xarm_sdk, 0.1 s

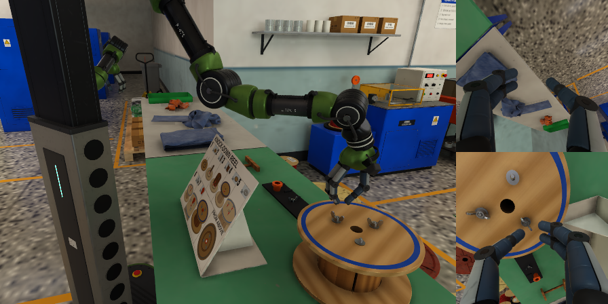R 147 -782 1015, -15 16 -97, -64 73 22, 22, tips 0 -20 145, 12 18 147, -12 19 147. L 365 421 1157, 21 15 -97, -20 97 11, 46, tips 0 32 146, 12 -31 146, -12 -31 146. Base. Camera -558 -887 1385, 78 51 -36, 55 -83 1
right.set_servo_cartesian([147.2, -781.6, 1014.7, 167.1, -0.3, -138.8])
right.set_gripper_position(147)
right.move_thumb(0.0, -20.2, 145.5)
right.move_index(11.5, 18.4, 146.6)
right.move_middle(-11.5, 19.1, 146.7)
left.set_servo_cartesian([364.9, 421.0, 1156.6, 173.5, 13.3, -169.9])
left.set_gripper_position(308)
left.move_thumb(0.0, 31.9, 145.8)
left.move_index(11.5, -30.9, 146.1)
left.move_middle(-11.5, -30.9, 146.1)
base.move(0.0, 0.0, 0.0)

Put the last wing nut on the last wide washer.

right.set_servo_cartesian([147.5, -781.9, 1017.9, 166.9, -0.2, -138.8])
right.move_thumb(0.0, -20.9, 145.5)
right.move_index(11.5, 17.9, 146.2)
right.move_middle(-11.5, 19.1, 146.4)
left.set_servo_cartesian([365.0, 420.9, 1156.5, 173.6, 13.3, -169.9])
left.set_gripper_position(309)
left.move_index(11.5, -31.0, 146.1)
left.move_middle(-11.5, -31.0, 146.1)
base.move(-0.1, -0.2, 0.0)
